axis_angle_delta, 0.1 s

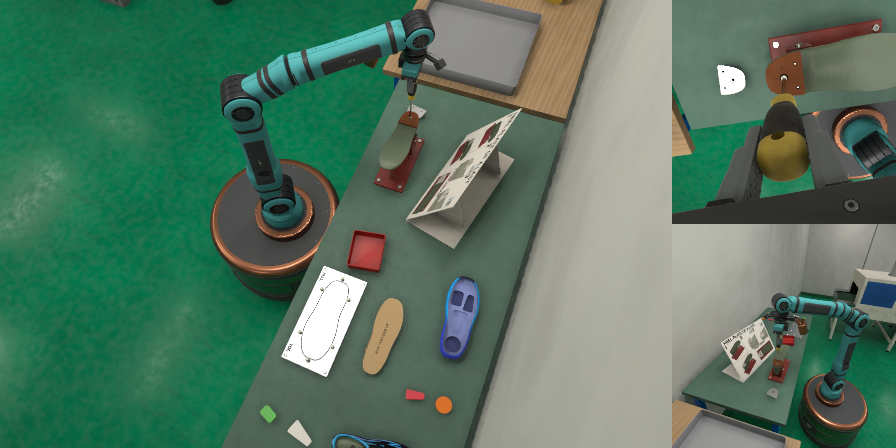R 535 256 323, -2 0 -100, -3 -100 0, 31. Base. Camera 750 -811 1588, -21 38 -90, 95 31 -9

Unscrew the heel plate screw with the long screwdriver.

position: -0.1 0.0 0.6; rotation: 0.00 0.00 -1.00 11.5; gripper: 2.2
